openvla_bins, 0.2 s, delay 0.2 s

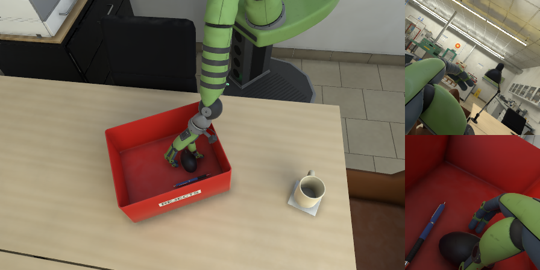R -51 91 1077, 10 61 79, -96 27 -9, 84, tips 15 -9 143, 23 90 144, 6 90 144. L 736 -458 956, -76 64 -14, -49 -41 77, 118, tips 15 27 141, 23 -110 144, 6 -110 144. Camera 978, -6 -53 -84

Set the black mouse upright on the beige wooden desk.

128 128 128 128 128 128 170 128 130 128 128 125 128 128 125 128 128 128 128 128 128 128 255 128 128 128 128 128 128 128 128 128
